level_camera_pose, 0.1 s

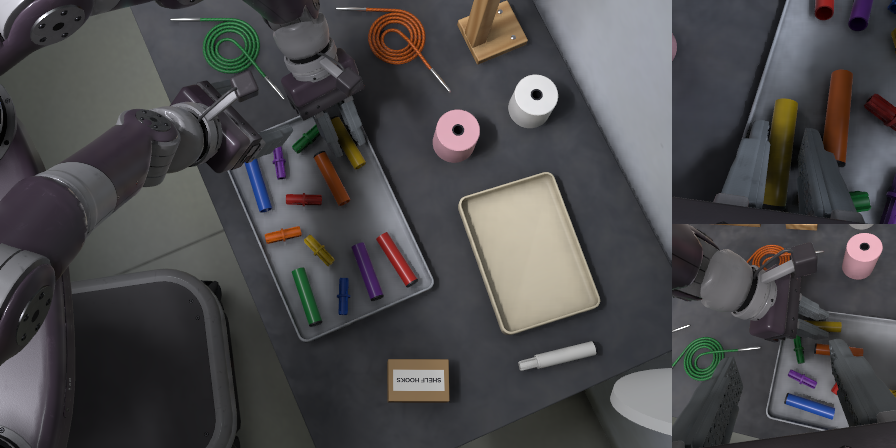R -97 1149 410, 46 77 44, 68 1 -73, 69. L 9 1343 440, 32 76 -57, -87 0 -49, 26. Base. Camera 1370, 0 97 23, 100 0 0
R476787352546577544568501427069 L502836360532576443413500451026 B500500500

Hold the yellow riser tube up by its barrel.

L502837360533576444413501451026
